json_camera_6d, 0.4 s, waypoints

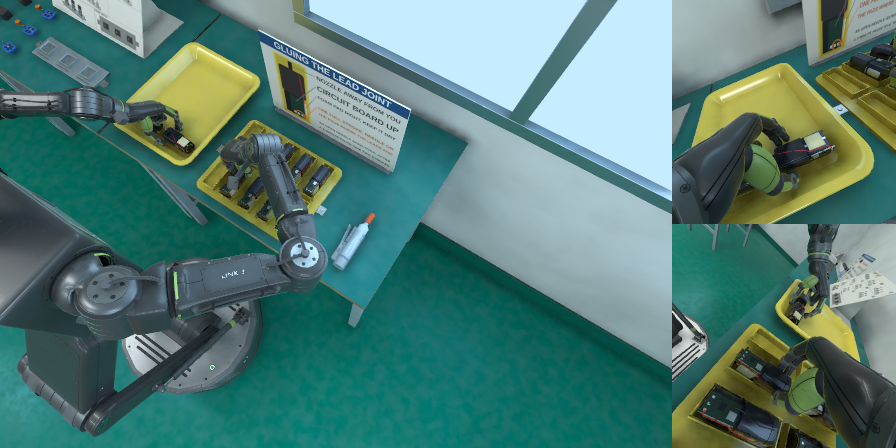R -261 -144 1078, -2 34 94, -84 -51 17, 27, tips 15 24 124, 23 66 125, 6 66 126, -10 43 56, -22 42 51. L -480 -260 1137, 27 53 80, -58 76 -30, 48, tips 15 -15 124, 24 -78 125, 6 -78 125, -10 -40 66, -22 -39 59. Base. Camera 1797, 0 -36 -93
{"right": {"position": [-0.261, -0.144, 1.078], "rotation": [-0.539, 0.787, -0.301, -0.842, -0.513, 0.166], "gripper": 0.027, "thumb": [0.015, 0.024, 0.124], "index": [0.023, 0.066, 0.125], "middle": [0.006, 0.066, 0.126], "ring": [-0.010, 0.043, 0.056], "little": [-0.022, 0.042, 0.051]}, "left": {"position": [-0.480, -0.260, 1.137], "rotation": [0.770, 0.381, -0.512, -0.576, 0.760, -0.301], "gripper": 0.048, "thumb": [0.015, -0.015, 0.124], "index": [0.024, -0.078, 0.125], "middle": [0.006, -0.078, 0.125], "ring": [-0.010, -0.040, 0.066], "little": [-0.022, -0.039, 0.059]}, "base": [0.000, 0.000, 0.000]}

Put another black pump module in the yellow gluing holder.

{"right": {"position": [-0.261, -0.145, 1.077], "rotation": [-0.538, 0.787, -0.301, -0.842, -0.512, 0.166], "gripper": 0.032, "thumb": [0.015, 0.021, 0.125], "index": [0.023, 0.070, 0.126], "middle": [0.006, 0.069, 0.126], "ring": [-0.010, 0.043, 0.056], "little": [-0.021, 0.041, 0.052]}, "left": {"position": [-0.480, -0.260, 1.137], "rotation": [0.770, 0.381, -0.512, -0.575, 0.761, -0.301], "gripper": 0.037, "thumb": [0.015, -0.022, 0.124], "index": [0.024, -0.072, 0.125], "middle": [0.006, -0.072, 0.125], "ring": [-0.010, -0.040, 0.066], "little": [-0.021, -0.039, 0.059]}, "base": [0.000, 0.000, 0.000]}
